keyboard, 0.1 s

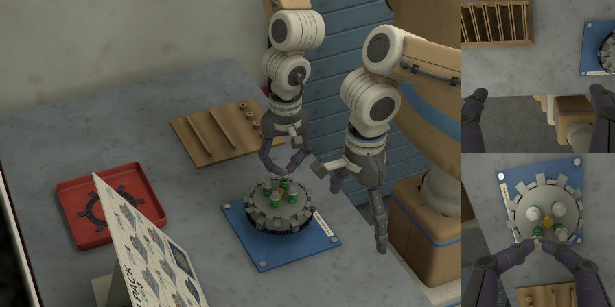R 77 989 1136, 0 100 0, -98 0 -19, 6, tips 0 -12 145, 0 11 146. L 181 879 890, 0 100 0, -39 0 92, 126, tips 0 75 146, 0 -74 147. Base. Camera 1128, -2 64 77, 100 3 0

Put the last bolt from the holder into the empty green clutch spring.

R> a1 f3 x6
